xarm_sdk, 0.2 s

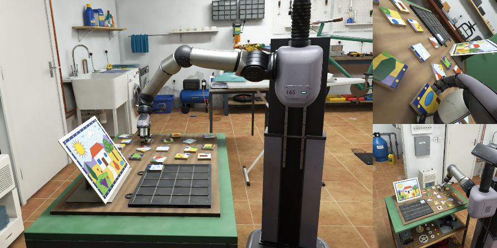R 151 -622 828, 0 0 -100, 98 20 0, 46, tips 13 9 105, 20 67 105, 6 67 105, -8 34 51. Base. Camera 1337 -6 1266, -91 -32 -27, -33 94 -4
arm.set_servo_cartesian([150.7, -621.6, 828.4, 179.9, -0.1, 101.4])
arm.set_gripper_position(480)
arm.move_thumb(12.9, 8.9, 104.7)
arm.move_index(20.1, 67.1, 105.2)
arm.move_middle(5.6, 67.0, 105.3)
arm.move_ring(-8.3, 33.7, 51.0)
base.move(0.0, 0.0, 0.0)

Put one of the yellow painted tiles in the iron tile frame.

arm.set_servo_cartesian([160.2, -607.6, 848.3, 179.9, 0.0, 101.4])
arm.set_gripper_position(328)
arm.move_thumb(13.7, 20.3, 103.8)
arm.move_index(19.7, 61.7, 104.6)
arm.move_middle(5.4, 61.1, 104.2)
arm.move_ring(-8.3, 33.7, 50.1)
